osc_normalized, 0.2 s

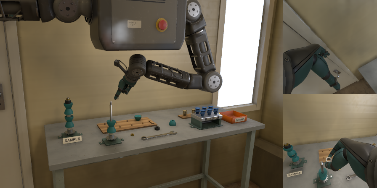R 187 18 236, 25 43 -87, 86 -50 1, 8, tips 17 32 124, 16 64 125, 7 45 63, -10 43 56. L 456 444 598, 0 0 -100, -100 0 0, 96, tips 15 12 123, 21 -106 124, 4 -106 125, -13 -107 122. Base. Camera -863 361 509, 89 -40 -23, -41 -91 1

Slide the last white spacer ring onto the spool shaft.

[0.013, 0.035, -0.005, 0.000, 0.000, 0.000, 1.00, -0.008, -0.003, 0.000, 0.000, 0.000, 0.000, 0.000, 0.000, 0.007, 0.000, 0.000, 0.007, 0.000, 0.000, 0.000, 0.000, 0.000, 0.000, -1.00, 0.000, 0.000, 0.000, 0.000, 0.000, 0.000, 0.000, 0.000, 0.000, 0.000, 0.000, 0.000, 0.000, 0.000, 0.000]
